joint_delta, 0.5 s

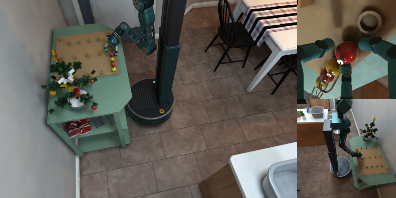R joints 54 -16 121 53 -80 134, 328 -100 858, 27 28 -92, -96 3 -27, 45, tips 0 -31 152, 26 15 152, -27 16 153. Torso joints 720. Base. Camera 288 1121 2048, -12 -52 -85, -98 20 2

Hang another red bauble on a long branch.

R500499499501502498491t500505500i496498500m505496500
